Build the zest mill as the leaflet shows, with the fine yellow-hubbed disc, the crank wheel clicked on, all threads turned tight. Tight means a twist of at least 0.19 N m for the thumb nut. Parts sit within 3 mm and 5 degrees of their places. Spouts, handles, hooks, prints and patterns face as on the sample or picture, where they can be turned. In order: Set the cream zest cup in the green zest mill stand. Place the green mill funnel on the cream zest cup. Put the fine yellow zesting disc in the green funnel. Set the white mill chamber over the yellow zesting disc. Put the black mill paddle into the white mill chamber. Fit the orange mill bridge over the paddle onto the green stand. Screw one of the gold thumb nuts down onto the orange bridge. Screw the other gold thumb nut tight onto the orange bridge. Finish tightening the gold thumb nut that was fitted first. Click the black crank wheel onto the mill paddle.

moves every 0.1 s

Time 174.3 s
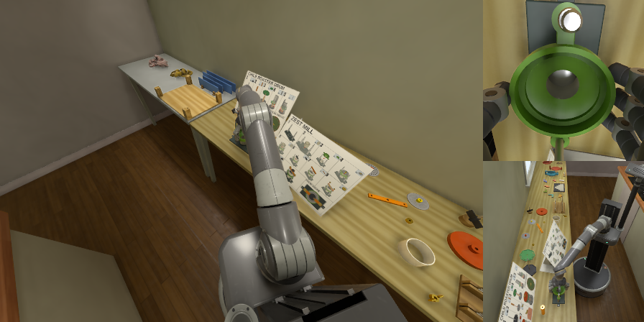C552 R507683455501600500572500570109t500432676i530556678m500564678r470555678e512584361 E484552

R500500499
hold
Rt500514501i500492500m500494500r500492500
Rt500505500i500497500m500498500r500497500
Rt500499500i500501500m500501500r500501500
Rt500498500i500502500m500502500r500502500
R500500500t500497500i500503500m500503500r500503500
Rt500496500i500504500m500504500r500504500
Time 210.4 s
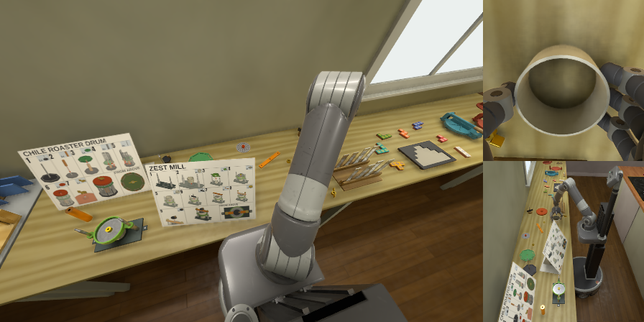C552 R598694377500600500475500597094t500439676i530548678m500557678r470548678e552549335 E484552

hold
hold
R500485500
R500468500e488484486
R500455499e485479480
R500449499e486478475
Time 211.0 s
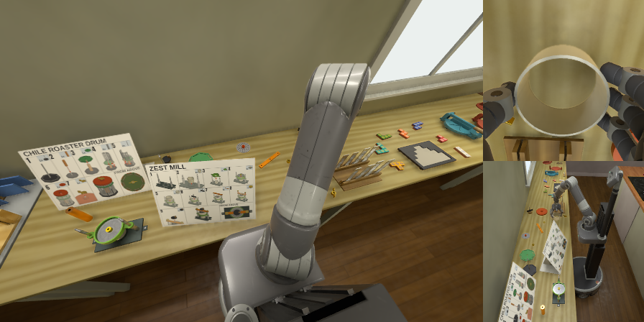C552 R598679377500600500475500597094t500439676i530548678m500557678r470548678e548543329 E484552

R500446500e487479473
R500445500e488481473
R500445500e490484474
R500445501e492486475
R501445501e493488477
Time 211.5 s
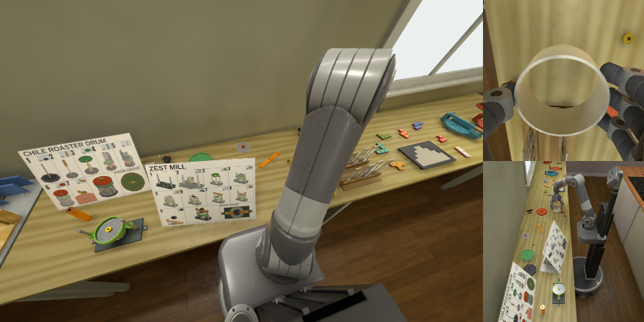C552 R598648377500600501475500597094t500439676i530548678m500557678r470548678e541532313 E484552

R501446500
R500446500
R500445500
R500445501
R500447501
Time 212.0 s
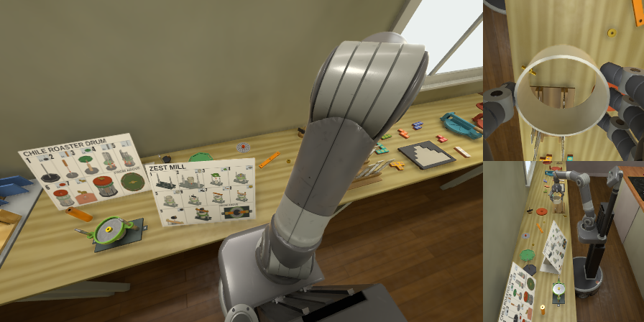C552 R598618377501600501475500597094t500439676i530548678m500557678r470548678e538527302 E484552

R501456501
R501467500
R500483500
R500495501
hold
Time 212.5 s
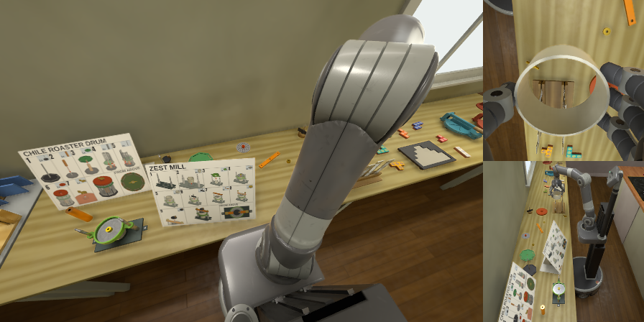C552 R598606377500600500475500597094t500439676i530548678m500557678r470548678e537526299 E484552

hold
B499500501
B495500509
B488500524
R499499499 B480499540
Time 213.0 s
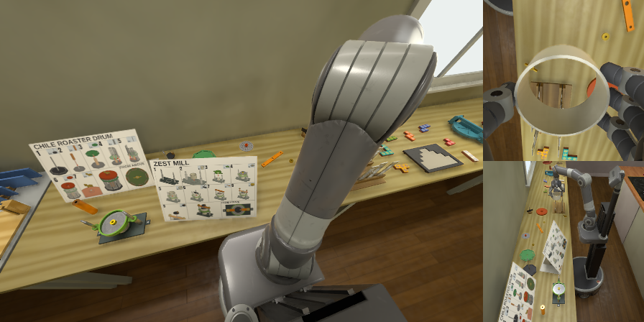C552 R598606377500600500475500597094t500439676i530548678m500557678r470548678e538526300 E484552

B473499553
R499499499 B469498561
R500500499 B467498566
B468498564
R500500500 B471498557
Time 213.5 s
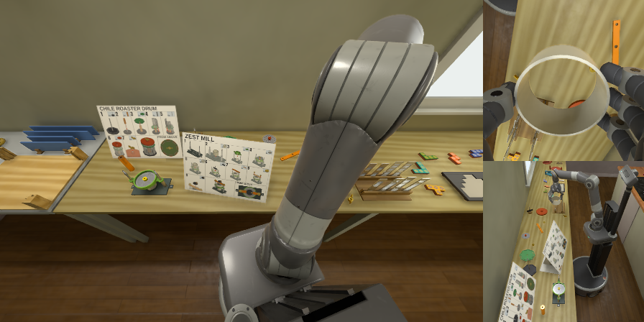C551 R598606377500600500475500597094t500439676i530548678m500557678r470548678e538526301 E484552

B475499547
B482499533
B491500519
R501500501 B498500508
R501501501500500501500 B501500509
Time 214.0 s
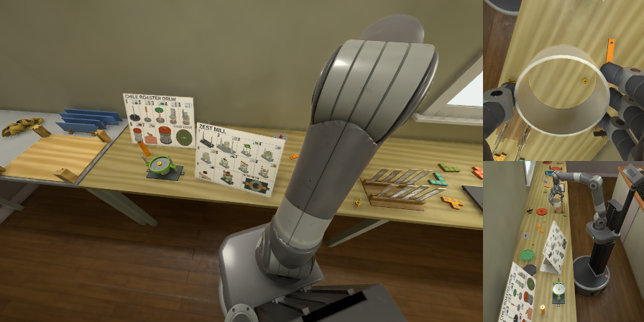C552 R598606377500600500475500597094t500439676i530548678m500557678r470548678e538526299 E484552

B501500518
B501500528
R498499500 B502500537
B502500545
B503500553
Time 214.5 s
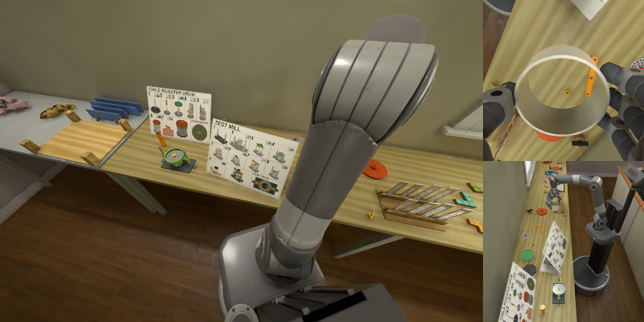C552 R598606377499600500475500597094t500439676i530548678m500557678r470548678e538526299 E484552

B503500559
R499499501 B503500566
R499500501 B503500571
B504500574
B504500576
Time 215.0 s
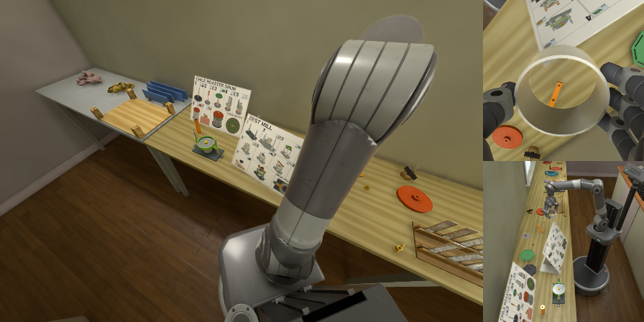C552 R597606377499600500475500597094t500439676i530548678m500557678r470548678e539526299 E484552

B504500578
B504500579
B504500578
B504500576
B504500573
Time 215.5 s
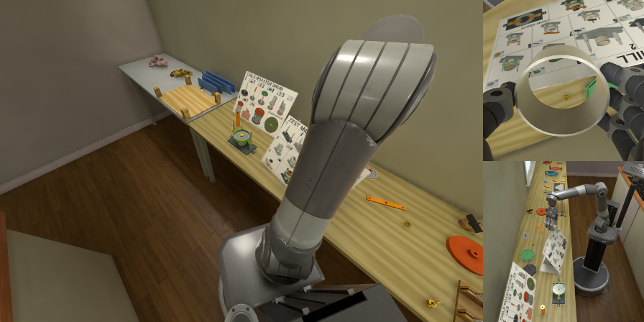C552 R597606377500600500475500597094t500439676i530548678m500557678r470548678e539526299 E484552

B504500569
B503500564
B503500558
B503500550
B502500542
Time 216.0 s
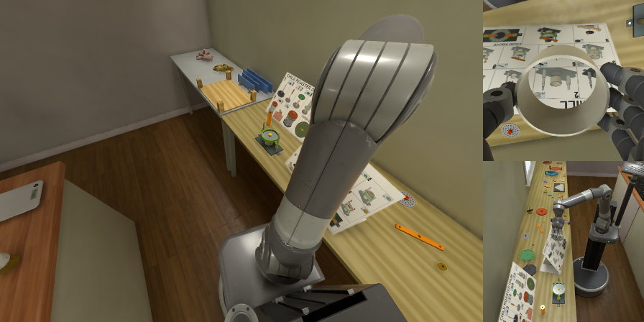C552 R598606377500600500475500597094t500439676i530548678m500557678r470548678e538526299 E484552

B502500534
R501499499 B502500525
B501500516
R501500499 B500500507
hold
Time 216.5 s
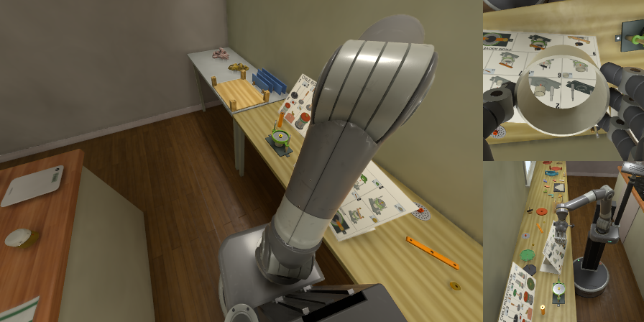C552 R598606377500600500475500597094t500439676i530548678m500557678r470548678e538526300 E484552

hold
R500500501
hold
hold
hold
R495505511500505500500
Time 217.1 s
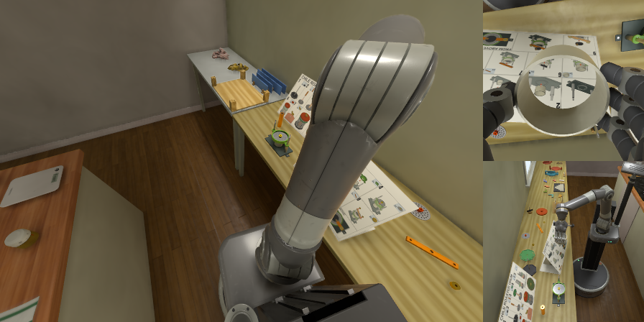C552 R598606377500600500475500597094t500439676i530548678m500557678r470548678e538526300 E484552

R489511523500510500500
R485516533500514500500
R483519538500517500500
R482519539500517500500
R482519539500517499500
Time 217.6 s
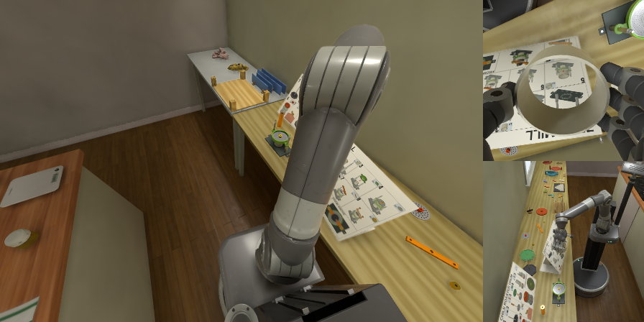C552 R590615395499600499502501600094t500439676i530548678m500557678r470548678e537532314 E484552

R481519540501518499500
R481519540501518500500
R482520539501518500500
R482520540501517500500
R482519540501517500500
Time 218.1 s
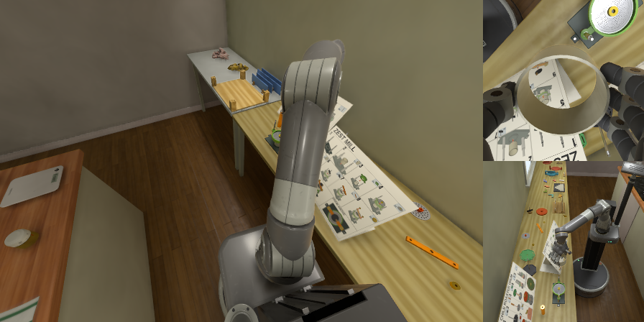C552 R580626417500600499536501593094t500439676i530548678m500557678r470548678e534543332 E484552

R482519540501518500500
R482520539501518500500
R483521538501518500500
R484523538501517499500
R484527536501517499500
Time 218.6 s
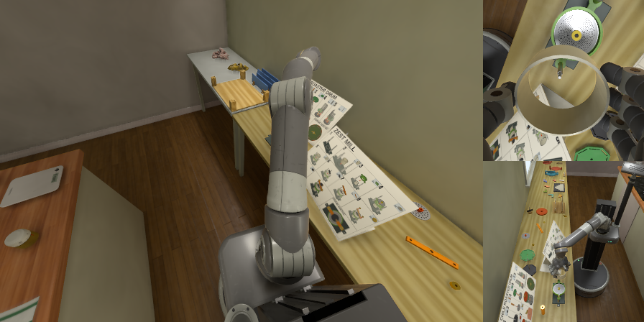C552 R571638439500600499566501575094t500439676i530548678m500557678r470548678e532560349 E484552

R487533528501517500500
R491539520501515500500
R496545510501509500500
R500548503
R501541500
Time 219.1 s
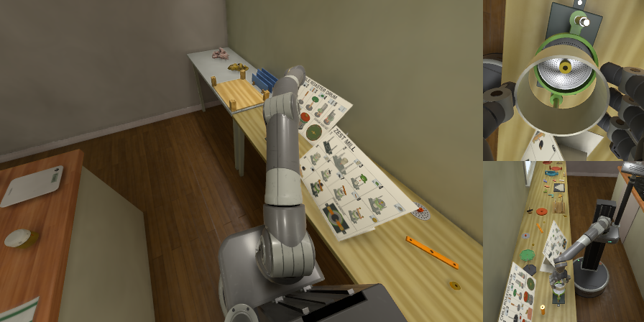C552 R566661449500600499581501559094t500439676i530548678m500557678r470548678e532575359 E484552

R501529499
R500515499
R500504500501500500500
hold
hold
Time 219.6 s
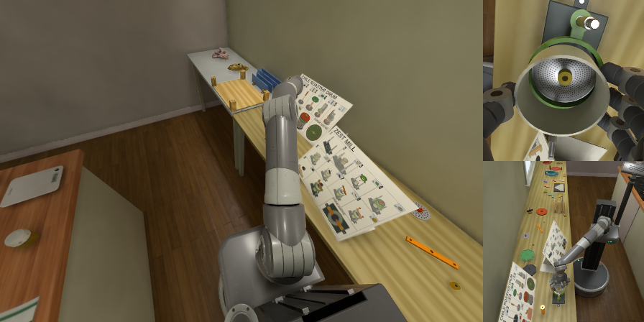C552 R566669449500600500581500559094t500439676i530548678m500557678r470548678e531577360 E484552

hold
R502500502
R503502503
R503506502
R501509500
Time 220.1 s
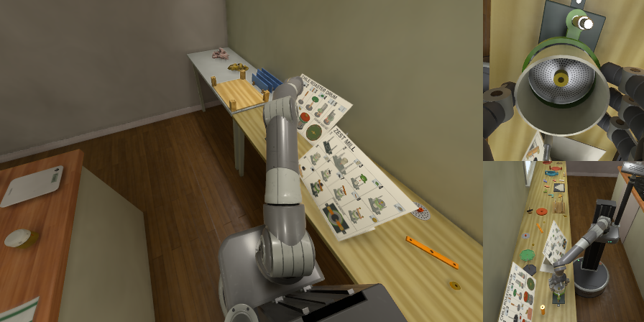C552 R568671450500600500581500559094t500439676i530548678m500557678r470548678e532579360 E484552

R499510500
R499510500
R500506500
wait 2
Rt500513500i500492500m500494500r500492500
Rt500504500i500497500m500498500r500497500
Rt500499500i500501500m500501500r500501500
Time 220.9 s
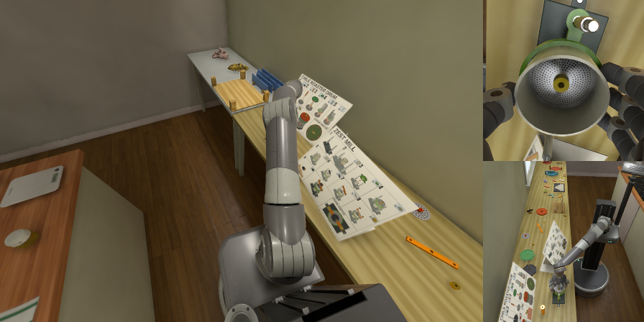C552 R567674450500600500581500559096t500438675i530548678m500557678r470549678e532580361 E484552

Rt500498500i500502500m500502500r500502500
Rt500497500i500503500m500504500r500503500
Rt500496500i500504500m500504500r500504500
Rt500489500i500519500m500511500r500519500
Rt500493500i500517500m500507500r500516500
Rt500497500i500511500
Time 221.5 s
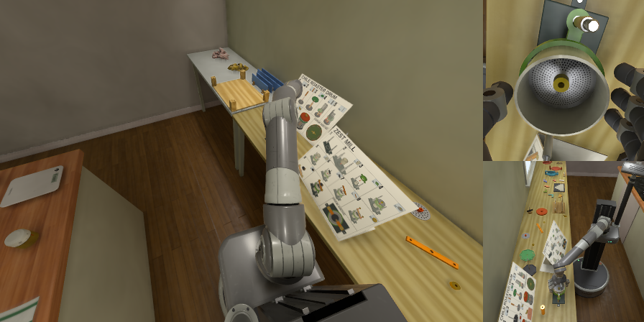C552 R567674450500600500581500559115t500429676i530566679m500567678r470566678e532580361 E484552

Rt500501500
hold
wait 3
R500485500
R500470499e496489495
R499459495
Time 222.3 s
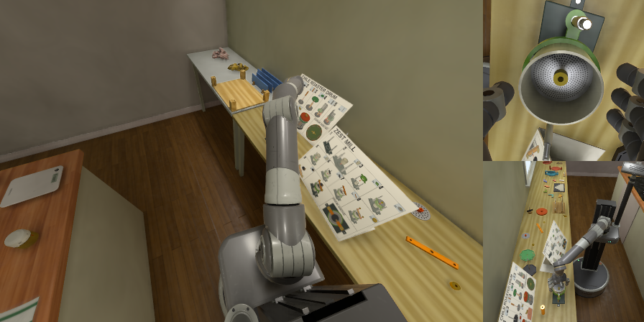C552 R567668449500600500581500559113t500430676i530567679m500567678r470567678e531578360 E484552

R497458489
R495466475
R492479460
R490484452
R489485450
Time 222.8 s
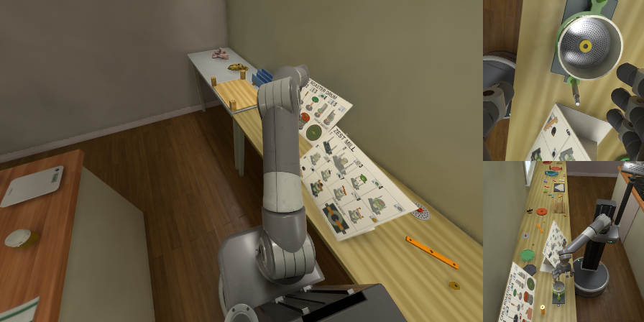C552 R564651433500600501581499559113t500430676i530567679m500567678r470567678e524556346 E484552

R489493449
R490503448
R490509448
R489511449
R489511449
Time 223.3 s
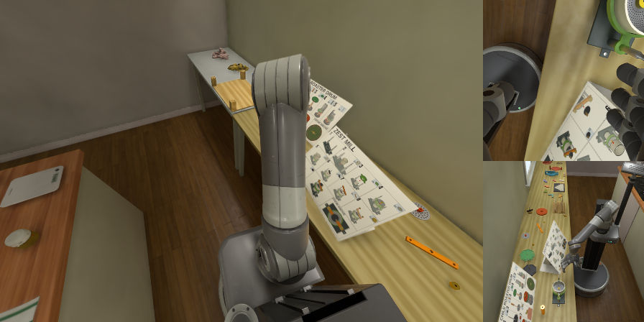C552 R557653405500600501580499559113t500430676i530567679m500567678r470567678e519538325 E484552

R490511449
R491510456
R493508467
R496505482
hold
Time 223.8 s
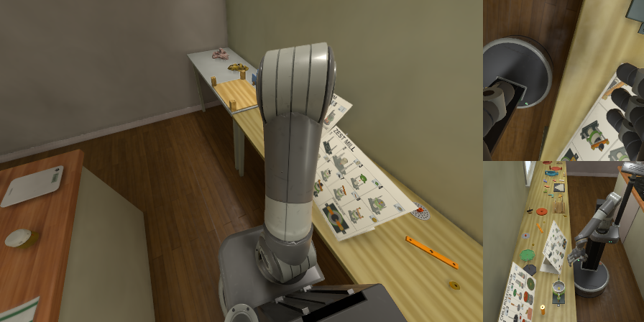C551 R553657384500600500581500559113t500430676i530567679m500567678r470567678e519530311 E484552

hold
hold
hold
Rt500499500i500502500m500501500r500502500
Rt500494502i500515499m500506501r500511499
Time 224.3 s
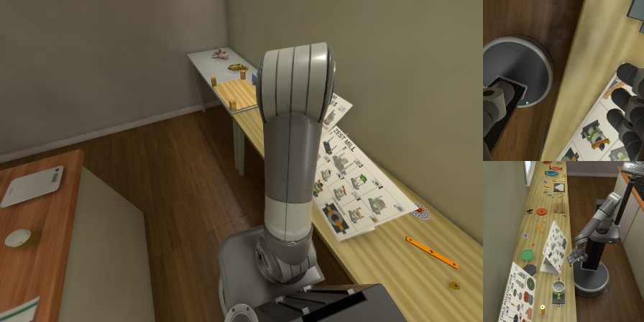C552 R553657384500600500581500559115t500430676i530569679m500568678r470568678e519531311 E484552

Rt500489502i500534493m500514501r500535493
Rt500481500i500543486m500519500r500542488
Rt500483499i500538482m500516499r500537485
Ri500525484r500522487
Rr500512492
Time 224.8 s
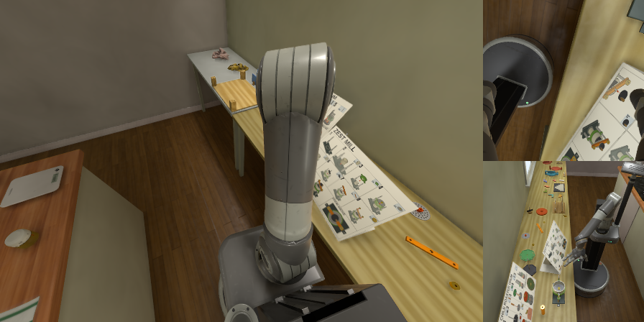C552 R553657384500600500581500559152t500409676i530621660m500590678r470618662e519531311 E484552

Rr500508493
Rr500505496
B499500500
B494500501
B486500501
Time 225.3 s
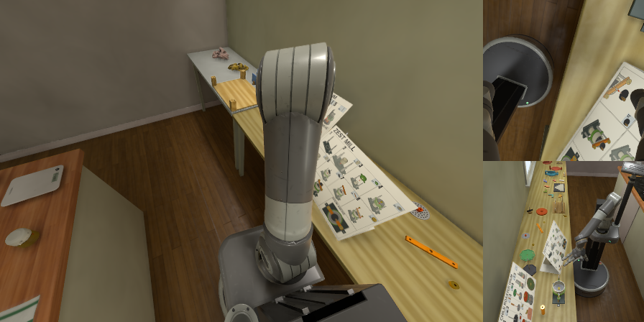C552 R553658384500600499581500559152t500407676i530624657m500591678r470625657e519531311 E484552

B478500501
B470500502
B463500503
B456500503
B450500503
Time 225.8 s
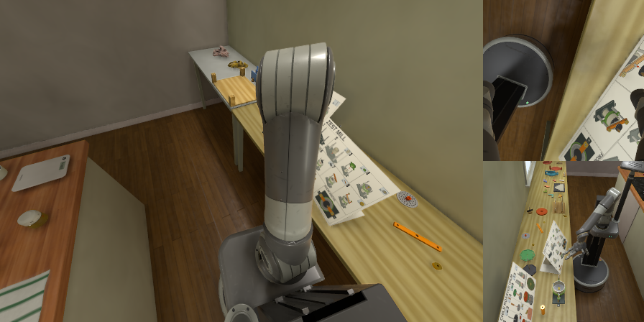C552 R553657384500600499581500559152t500407676i530624657m500591678r470625657e519531314 E484552

B445500504
B441500504
B437500505
B434500505
B432500505
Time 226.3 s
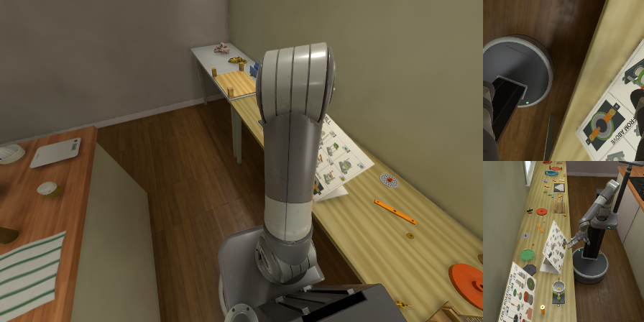C552 R553657384500600500581500559152t500407676i530624657m500591678r470625657e518531315 E484552

B431499505
B432499505
B433500503
B434500502
B437500504
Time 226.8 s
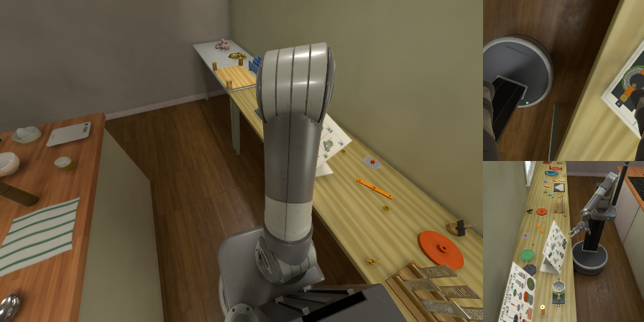C552 R553657384500600500581500559152t500407676i530624657m500591678r470625657e518531315 E484552

B441500505
B446500504
B452500504
R500500500 B458500503
B464500503
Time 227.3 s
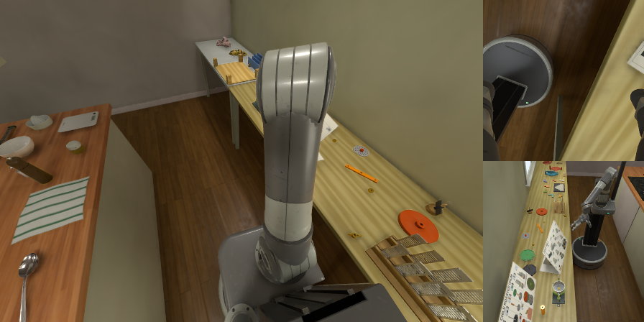C551 R553657384500600500581500559152t500407676i530624657m500591678r470625657e519531313 E484552

B471500502
B480500502
B488500501
hold
B500500495
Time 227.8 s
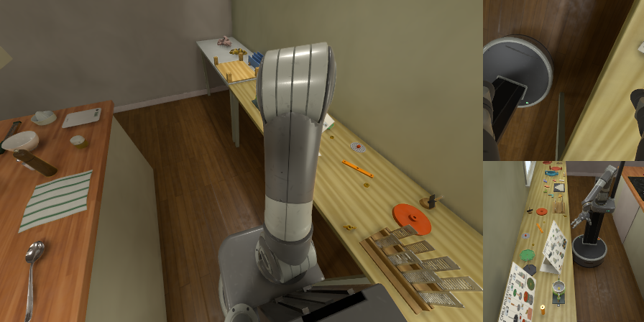C551 R553657384500600500581500559152t500407676i530624657m500591678r470625657e519531311 E484552

B504500488
B506500480
B509499473
R501500500 B511499465
B513499459
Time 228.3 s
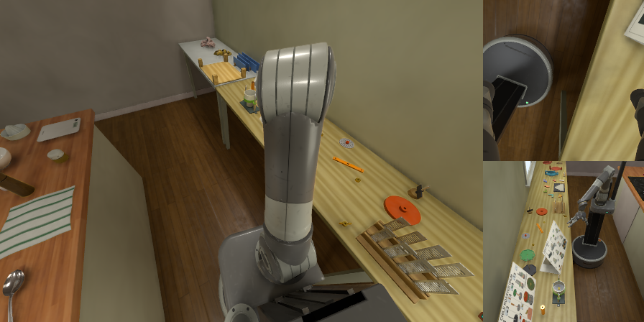C552 R553657384500600500581500559152t500407676i530624657m500591678r470625657e519531310 E484552

B516499453
R501500500 B518499447
B519499441
B521498436
B523498432
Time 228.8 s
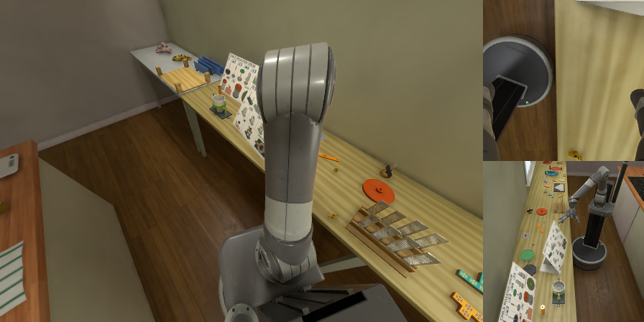C551 R553657384500600500581500559152t500407676i530624657m500591678r470625657e518531310 E484552

B524498430
B524498426
B525498423
B526498421
B526498420
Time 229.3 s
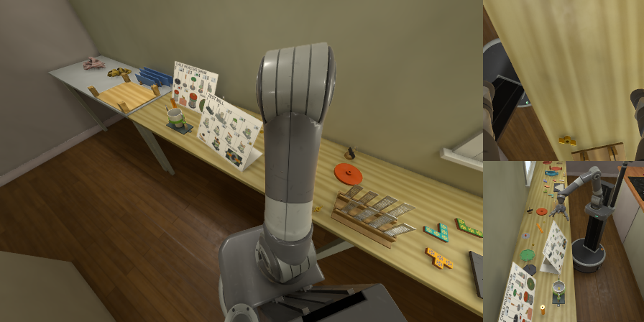C552 R553657384500600500581500559152t500407676i530624657m500591678r470625657e518531309 E484552

B526498420
B526498421
B526498422
B525498424
B524498427
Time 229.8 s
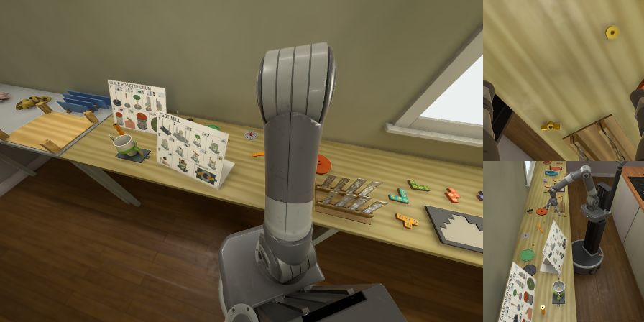C552 R553657384500600500581500559152t500407676i530624657m500591678r470625657e518531309 E484552

B522498431
B521498435
B520498440
B518498445
B516498451
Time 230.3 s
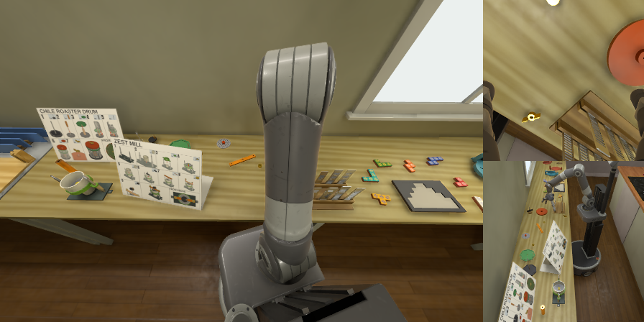C552 R553657384500600500581500559152t500407676i530624657m500591678r470625657e519531310 E484552

B514498458
B511499465
R499500500 B509499472
B507499477
B504499485
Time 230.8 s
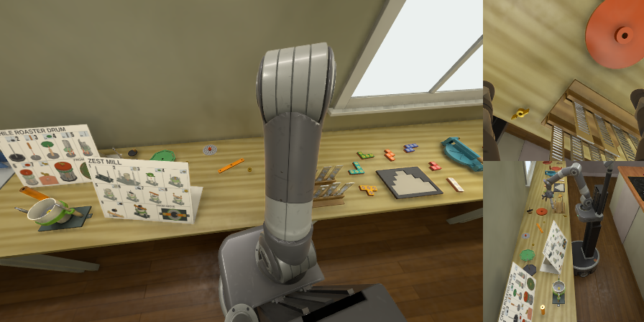C552 R553657384500600500581500559152t500407676i530624657m500591678r470625657e519531311 E484552

R499500500 B502499492
hold
hold
R501501509500490500500t500502500m500497500 B500500500
R501503518500479500500t500511500m500489500
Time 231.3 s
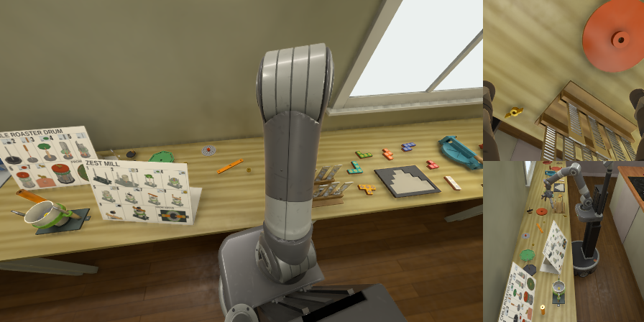C551 R553658387500600500574500568152t500409676i530624657m500588678r470625657e519531313 E484552

R502505525499472499500t500511500m500488500
R502505529500467499500t500510499m500489499
R501505531500466500500t500508499m500489499
R502505530500466500500t500507500m500488500
R502505531501465499500t500507500m500487500
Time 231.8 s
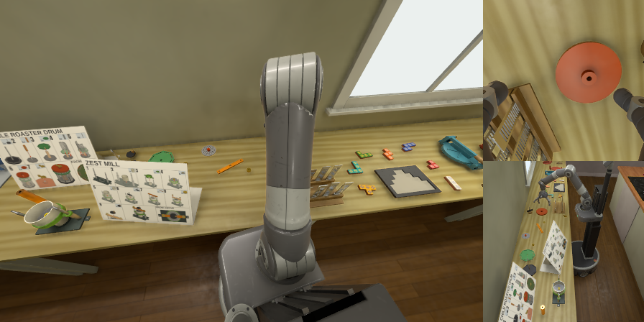C552 R554661403502600499518501598120t500424676i530624657m500568678r470625657e523538325 E484552

R502505531501465499500t500507500m500487501
R502505530500465500500t500507499m500488500
R502505530501465500500t500508499m500488500
R502505531501465500500t500508500m500488500
R501504530501465499500t500509500m500488500
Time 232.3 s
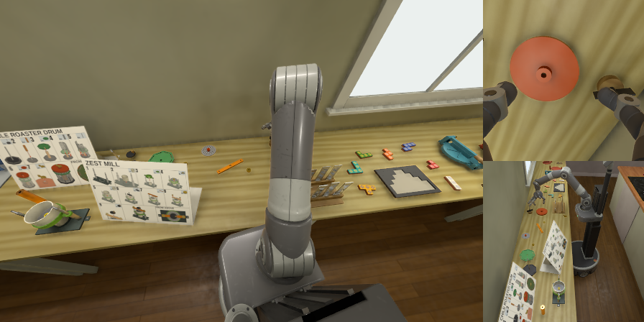C552 R555663421502600501451501587091t500435676i530624657m500549678r470625657e529546336 E484552

R501505530501465499500t500510500m500488500
R502505531501465500500t500511500m500488500
R503505531501465500500t500510500m500488500
R503505530501465500500t500510500m500488500
R502505530502465500500t500511500m500488500
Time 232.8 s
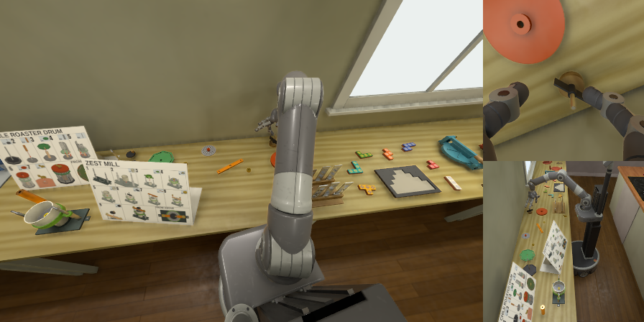C552 R557666438501600503407500536058t500449676i530624657m500531678r470625657e537557346 E484552

R501505531502465500500t500512500m500495500
R501505531501465500500t500512500m500495500
R502505530501466500500t500512500m500497500
R502504525501472500500t500512500
R502503518501479500500t500513500
